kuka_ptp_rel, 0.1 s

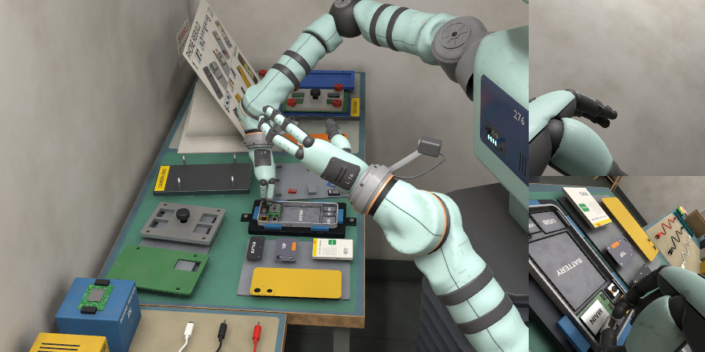R joints 60 82 -78 97 141 -50 -61, 441 -311 33, -1 0 -100, 20 98 -1, 7, tips 14 24 91, 15 50 92, 6 37 54. L joints 37 43 -3 126 59 -29 98, 483 127 452, 16 -97 17, -89 -22 -39, 81, tips 13 10 103, 18 -89 104, 3 -89 105. Torso joints 252. Base. Camera 684 901 872, -16 -83 -53, -98 22 -4

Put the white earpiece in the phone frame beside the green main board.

R: PTP_REL {A1 0.63, A2 -0.03, A3 -0.83, A4 0.64, A5 -2.35, A6 2.66, A7 3.51}
R: GRIP(0.0)
